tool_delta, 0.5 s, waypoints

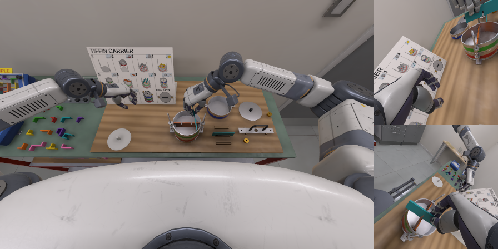R 29 447 286, 0 100 -1, -99 0 -15, 0, tips 15 40 123, 23 52 126, 6 52 125, -10 43 56, -22 42 51. L -271 485 354, 1 100 0, -70 0 -71, 26, tips 15 -27 124, 24 -67 125, 6 -67 125, -10 -40 66, -21 -39 59. Base. Head 0 63. Camera 648, 0 89 45, 100 0 0

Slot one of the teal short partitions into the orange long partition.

R479503538500500517501t508546467i493473484m498476482r500500500l501499501 L500500500500500500501t500500500i500500500m500500500r500500500l500500500 B500500500 E500500
